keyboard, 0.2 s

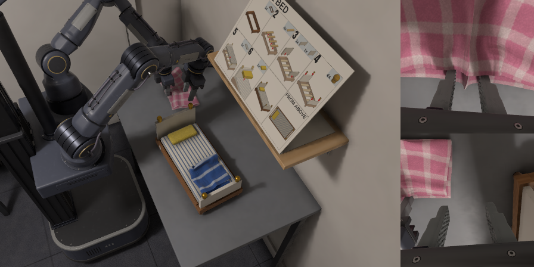R -39 1138 1038, -24 97 -10, 39 0 -92, 45. L -142 1246 1153, 0 100 0, 41 0 -91, 28. Base. Camera 2019, 1 81 59, 100 -1 0

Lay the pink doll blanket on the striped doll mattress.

L> x7
